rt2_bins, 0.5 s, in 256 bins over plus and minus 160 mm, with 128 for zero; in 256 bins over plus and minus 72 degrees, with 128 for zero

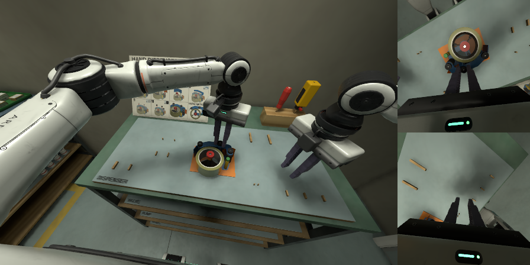R 394 -246 93, -1 0 -100, -91 -42 0, 27. L 478 -27 92, 0 0 -100, 31 95 0, 19. Base. Head 8 45. Camera 150 11 466, 70 9 -71, 13 -99 0

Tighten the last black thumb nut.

0 128 128 128 128 128 128 202 128 128 128 128 128 84 188 128 128 128 128 128
